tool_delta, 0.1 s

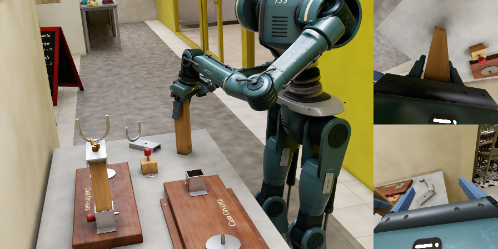R -72 479 1699, -96 13 -23, -23 2 97, 110. L -56 508 1511, -28 95 17, -51 0 -86, 50. Base. Camera 1477, -2 34 94, 100 6 0

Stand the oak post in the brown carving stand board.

L500500500500500500460 B500500500
